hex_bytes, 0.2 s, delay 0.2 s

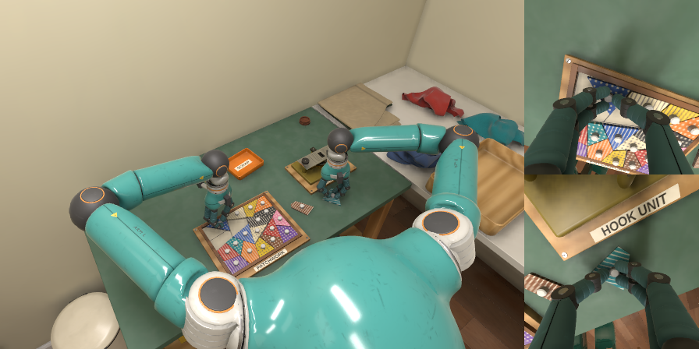R 225 859 713, 5 100 1, 98 -5 17, 7, tips 0 -12 145, 12 12 147, -12 13 147. L -132 846 600, -3 100 -4, 64 5 77, 2, tips 0 9 144, 12 -10 146, -12 -10 146. Base. Camera 882, -1 73 68, 100 1 0

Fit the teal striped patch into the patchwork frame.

80680471A800800800FFF80081A7F78007E47F58007E77ED7FC7FF7F4800800800FFF80083681A8007DA8138007DB80E800800800
